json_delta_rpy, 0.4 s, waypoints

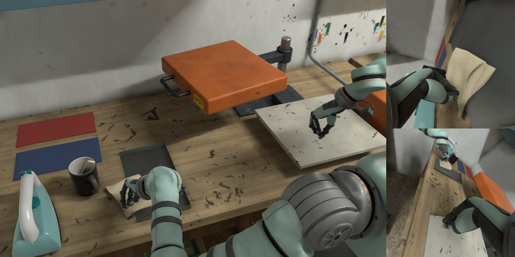R 386 -45 178, -6 -8 -99, 57 82 -11, 0, tips 9 36 104, 18 40 105, 3 43 105. L 452 524 18, -1 43 -90, -94 -30 -14, 0, tips 11 -36 104, 18 -38 104, 4 -40 106. Camera -271 556 832, 75 -24 -61, -32 -95 -1

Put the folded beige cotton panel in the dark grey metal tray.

{"right": {"position": {"x": 0.1, "y": 0.4, "z": 0.0}, "thumb": {"thumb_x": 0.2, "thumb_y": 3.4, "thumb_z": -0.6}, "index": {"index_x": -0.5, "index_y": -0.9, "index_z": -0.9}, "middle": {"middle_x": 0.4, "middle_y": -1.5, "middle_z": -0.5}}, "left": {"position": {"x": 0.5, "y": -0.3, "z": 6.0}, "rotation": {"roll": -0.1, "pitch": 0.1, "yaw": 1.5}, "thumb": {"thumb_x": 3.0, "thumb_y": -11.0, "thumb_z": -4.0}, "index": {"index_x": -1.4, "index_y": 5.6, "index_z": -2.2}, "middle": {"middle_x": -0.1, "middle_y": 4.9, "middle_z": -2.3}}}
